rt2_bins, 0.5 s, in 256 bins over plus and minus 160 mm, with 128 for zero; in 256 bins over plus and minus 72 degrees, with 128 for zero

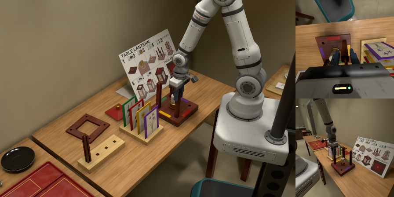R 378 -55 166, 1 1 -100, 40 92 1, 32. Base. Camera 151 1284 1193, 22 -76 -61, -96 -28 0

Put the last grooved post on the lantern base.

0 128 128 165 128 128 128 182 128 128 128
